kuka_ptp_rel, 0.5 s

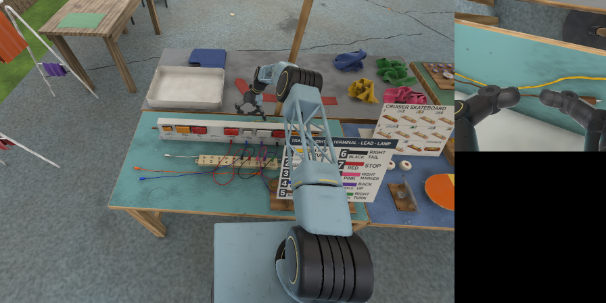R joints 6 81 13 48 4 55 82, 932 65 927, -5 28 -96, 3 -96 -28, 23, tips 0 -25 157, 30 121 160, 0 22 160, -30 124 157. Torso joints 771. Base. Head -2 57. Camera 12 201 1909, 55 -1 -84, -3 -100 0

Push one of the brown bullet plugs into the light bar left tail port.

PTP_REL {A1 -6.21, A2 3.14, A3 -4.51, A4 -8.87, A5 -13.87, A6 12.71, A7 -28.63}
GRIP(23.5)
